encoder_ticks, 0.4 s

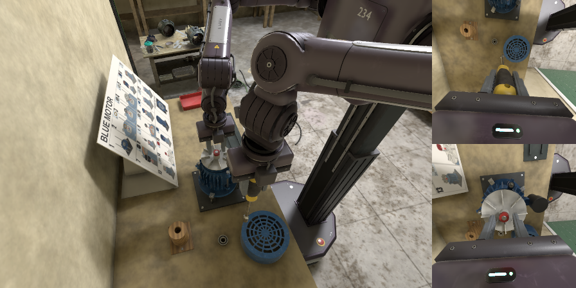R joints 92 10 -110 85 -70 4 75, 471 -4 241, 0 0 -100, -100 0 0, 36. L joints 127 51 -124 114 -77 18 58, 444 246 393, 0 -1 -100, -100 0 0, 33. Torso joints 915. Base. Camera 570 475 821, -13 -65 -75, -97 23 -3
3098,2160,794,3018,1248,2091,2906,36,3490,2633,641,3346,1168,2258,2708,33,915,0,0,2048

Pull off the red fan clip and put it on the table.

3110,2152,769,3020,1270,2103,2916,36,3495,2633,643,3345,1164,2263,2707,0,912,0,0,2048
